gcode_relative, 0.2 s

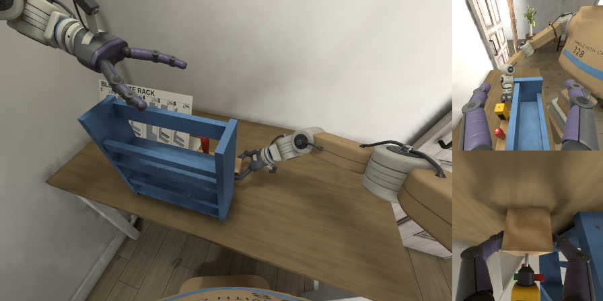R 522 -53 47, 21 67 -71, -95 30 0, 65, tips 0 -41 146, 0 40 146. L 425 106 463, -31 -89 -33, -94 33 -1, 126, tips 0 74 146, 0 -74 146. Base. Camera 98 -2 633, 66 -2 -75, -4 -100 0

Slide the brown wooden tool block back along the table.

T1 G91 G1 X0.0 Y0.0 Z0.0 A0.0 B0.0 C0.0 S47.7
T1 M100 (thumb) 0.0 24.7 -11.8
T1 M100 (index) 0.0 -29.1 -19.8
